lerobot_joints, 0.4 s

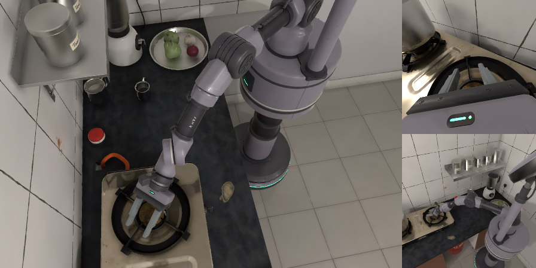R joints -38 78 59 140 15 26, 633 518 138, 54 60 -59, 74 -67 0, 54. Torso joints 281. Camera 490 777 1104, -9 -49 -87, -98 18 0
{"j1.pos": -38.1, "j2.pos": 77.9, "j3.pos": 59.1, "j4.pos": 139.9, "j5.pos": 15.1, "j6.pos": 26.1, "grip.pos": 49, "t1.pos": 280.6}

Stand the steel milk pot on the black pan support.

{"j1.pos": -33.6, "j2.pos": 67.4, "j3.pos": 75.4, "j4.pos": 141.0, "j5.pos": 21.4, "j6.pos": 19.3, "grip.pos": 94, "t1.pos": 280.6}
